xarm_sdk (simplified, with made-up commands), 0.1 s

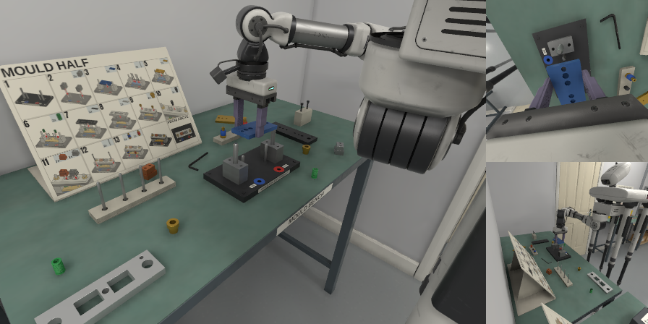R 578 -64 137, 0 0 -100, 100 5 0, 56. Base. Camera 138 403 418, 60 -62 -51, -70 -71 4
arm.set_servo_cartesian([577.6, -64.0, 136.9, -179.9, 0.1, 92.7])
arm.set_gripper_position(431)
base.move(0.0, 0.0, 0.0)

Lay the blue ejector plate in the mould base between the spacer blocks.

arm.set_servo_cartesian([576.6, -66.6, 101.3, -179.9, 0.2, 92.7])
arm.set_gripper_position(353)
base.move(0.1, 0.0, 0.0)
